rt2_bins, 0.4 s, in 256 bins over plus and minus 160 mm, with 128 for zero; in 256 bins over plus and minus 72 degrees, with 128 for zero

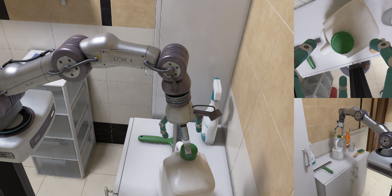R 588 -59 322, 20 -2 -98, -75 -65 -14, 90, tips 0 -51 123, 45 26 124, -45 26 123. Camera 532 -557 835, -7 79 -61, 99 10 2

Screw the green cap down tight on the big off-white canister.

0 109 130 169 128 128 128 61 128 128 128 128 128 128 128 128 128
